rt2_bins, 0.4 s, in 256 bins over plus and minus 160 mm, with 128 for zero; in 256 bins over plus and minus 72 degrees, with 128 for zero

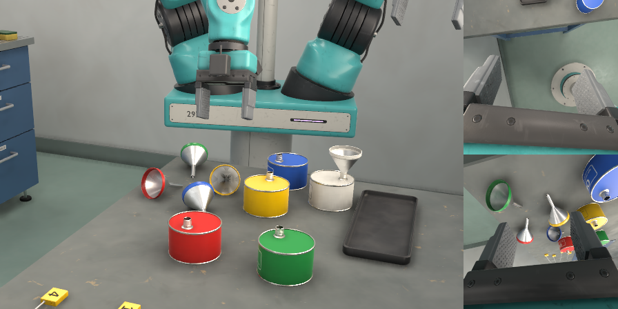R 586 -29 109, 35 2 -94, 20 98 9, 71. L 506 309 277, 44 -21 -88, -47 -88 -3, 94. Camera 1622 102 382, -94 -11 -32, -12 99 3

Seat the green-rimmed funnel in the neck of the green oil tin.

0 106 90 117 118 119 164 62 128 128 128 128 128 128 0
